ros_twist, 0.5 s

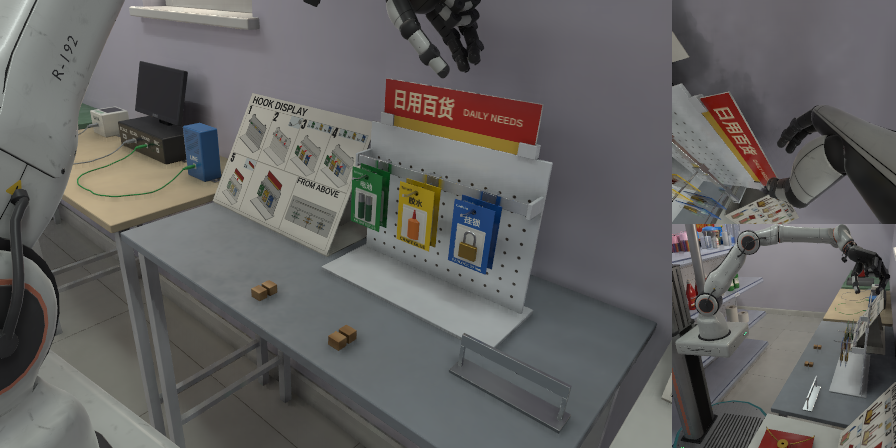R 816 -3 421, -2 -64 -77, 99 -11 7, 59, tips 21 26 176, 34 107 178, 9 107 178, -14 57 93, -30 56 84. Base. Camera -4 -363 542, 73 53 -43, 59 -81 1

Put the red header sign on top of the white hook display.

twist: {linear: {x: -0.229, y: 0.030, z: -0.001}, angular: {x: 0.00, y: 0.00, z: 0.00}}
gripper: {position: 0.060}
thumb: {thumb_x: 0.000, thumb_y: 0.000, thumb_z: 0.000}
index: {index_x: 0.000, index_y: 0.000, index_z: 0.000}
middle: {middle_x: 0.000, middle_y: 0.000, middle_z: 0.000}
ring: {ring_x: 0.000, ring_y: 0.000, ring_z: 0.000}
little: {little_x: 0.000, little_y: 0.000, little_z: 0.000}
cmd_vel: {linear: {x: 0.000, y: 0.000}, angular: {z: 0.000}}
